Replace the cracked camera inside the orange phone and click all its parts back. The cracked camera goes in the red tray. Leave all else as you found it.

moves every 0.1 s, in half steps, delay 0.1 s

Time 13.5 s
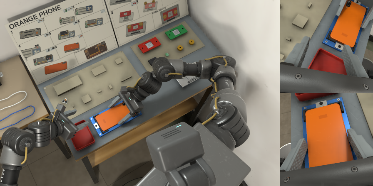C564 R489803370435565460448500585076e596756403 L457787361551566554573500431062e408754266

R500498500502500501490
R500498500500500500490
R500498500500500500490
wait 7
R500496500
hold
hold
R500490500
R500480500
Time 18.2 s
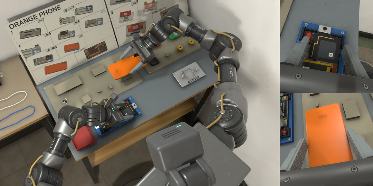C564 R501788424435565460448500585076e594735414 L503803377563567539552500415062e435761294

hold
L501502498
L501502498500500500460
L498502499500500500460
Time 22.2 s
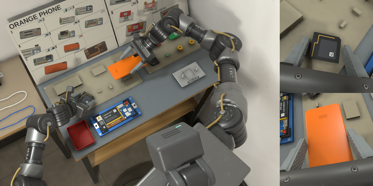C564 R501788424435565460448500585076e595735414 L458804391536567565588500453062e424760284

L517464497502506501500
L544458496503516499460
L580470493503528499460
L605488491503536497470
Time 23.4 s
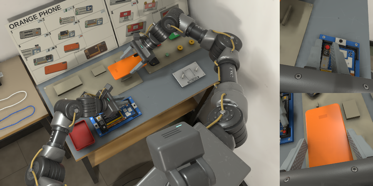C564 R501788424435565460448500585076e594735414 L502799387567562541553500415018e437757300

hold
L498500499
hold
L500506500500502500500
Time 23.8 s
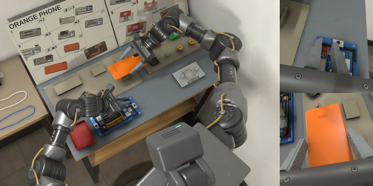C564 R501788424435565460448500585076e594735414 L502799387567562541553500415018e437757300

L500510500
L498514499
L501516498
L501514498
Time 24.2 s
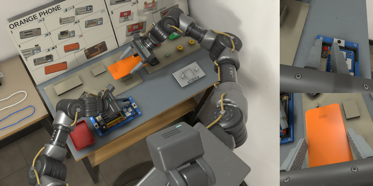C564 R501788424435565460448500585076e594735414 L502801387567562541552500414018e438757300

L500510500
L500506500
L500504500
hold
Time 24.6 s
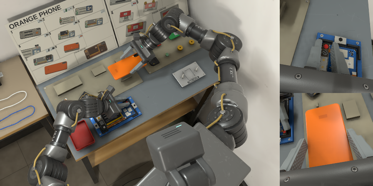C564 R501788424435565460448500585076e594735414 L502803387568561541552500414018e438758300

L499502497500500500482
hold
hold
hold
hold
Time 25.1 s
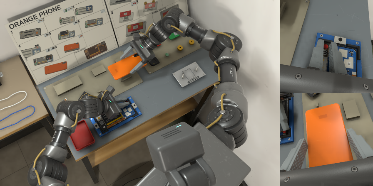C564 R501788424435565460448500585076e594735414 L502803387568561541552500414011e438758299

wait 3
L500496500
L498488499
L490470493500496500500
L478460481500490500500
L456464462500480500500
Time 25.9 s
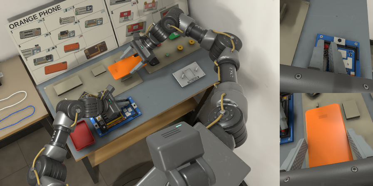C564 R501788424435565460448500585076e594735414 L501799386567562542554500416011e435758297

L435478446500472500500
L423494438500468500500e447544403
L423500438501466498500
L426506440501466498500
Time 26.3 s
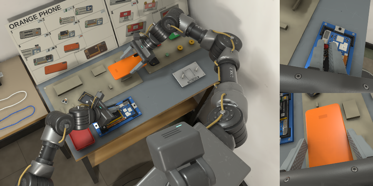C564 R501788424435565460448500585076e594735414 L488795375557562554569500428011e425765280

L427506443500464500500
L429506443500466500500
L425504442500466500500
L423506438500466500500
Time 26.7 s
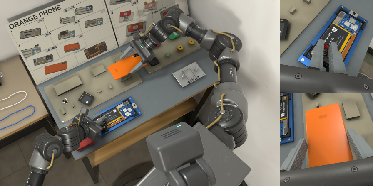C564 R501788424435565460448500585076e595735414 L473796364542561567585500447011e418770260

L423506438500468500500
L433506445500474500500
L447504458500482500500
L469502477500490500500
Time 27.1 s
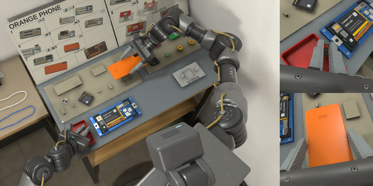C564 R501788424435565460448500585076e594735414 L458797352527561574594500465011e414771244

L489502491
hold
hold
hold
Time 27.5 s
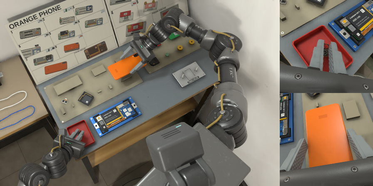C564 R501788424435565460448500585076e594735414 L456798350525562575595500468011e414771242

L500514500
L500528500
L500532500
L501526498
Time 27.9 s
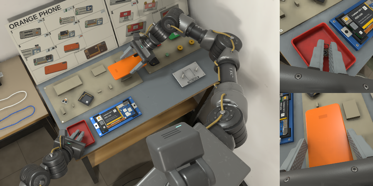C564 R501788424435565460448500585076e594735414 L456802350526562575595500468011e416773241

L500518500
L500512500
L500508500
hold
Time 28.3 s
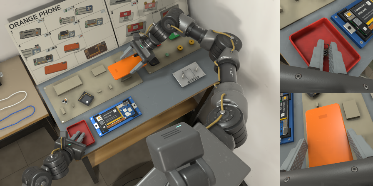C564 R501788424435565460448500585076e594735414 L456805350526561575595500468011e417774240

hold
L500502500
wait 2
L500502500500500500511
hold
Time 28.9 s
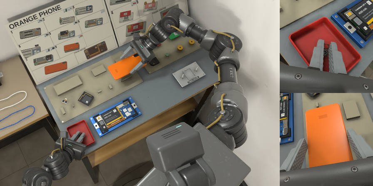C564 R501788424435565460448500585076e594735414 L456805350526561575595500468017e417774239

hold
hold
L500488500500496500500
L498468504500490500500
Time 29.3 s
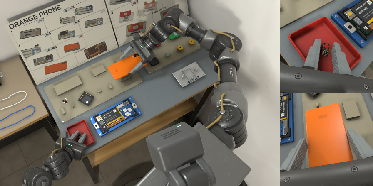C564 R501788424435565460448500585076e594735414 L456805350525561575595500469022e417774239

L492458512500480500500
L487462525500470500500e510506531
L483476532498464499510e520516538
L482488536497462501500e526518540
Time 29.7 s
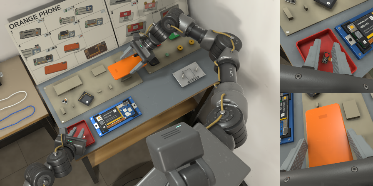C564 R501788424435565460448500585076e595735414 L453798354511561578599499487022e418775245

L479494537499460502500
L480498535499460502500
L481502531500460500500
L484502530500460500500
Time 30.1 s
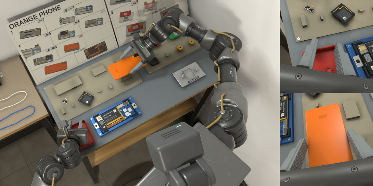C564 R501788424435565460448500585076e595735414 L449797361489562578599500514032e425779252

L485504528498460499500
L485502528498460499500
L482502529500460500500
L481504527499460502500
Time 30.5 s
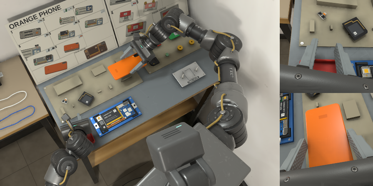C564 R501788424435565460448500585076e594735414 L446798367469563571591499541032e426777262

L479504526499460502500
L483502527500462500500
L484502530500462500500
L485504528498460499500
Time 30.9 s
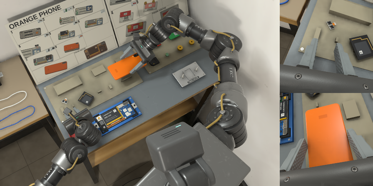C564 R501788424435565460448500585076e594735414 L442798373451563560577500564032e425768276

L482502529498460499500
L482502529498460499500
L482502534500462500500
L482504536500460500500
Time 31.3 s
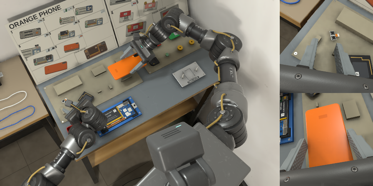C564 R501788424435565460448500585076e594735414 L439799380436564543556500583032e433765289

L481504537500462500500
L480502539501462498500
L483502532501472498500
hold
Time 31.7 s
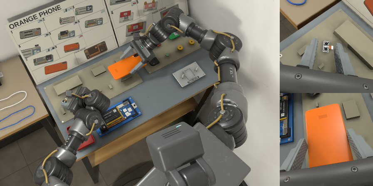C564 R501788424435565460448500585076e595735414 L435800387428564526533500594032e445761301

hold
L499500497500500500500
L498500499
hold
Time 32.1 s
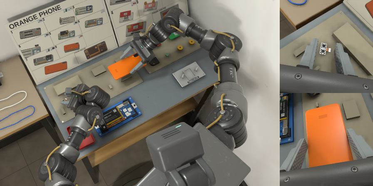C564 R501788424435565460448500585076e594735414 L434800387428564525532500595032e446761302

L500500500500500500487
L499506497
L498514495
L498520495
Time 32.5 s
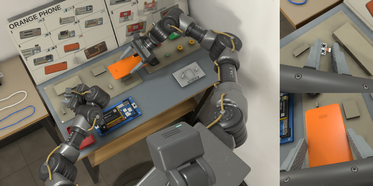C564 R501788424435565460448500585076e594735414 L434801387427564524532500595019e446761301

L501518498
L500514500
L500510500
L500506500
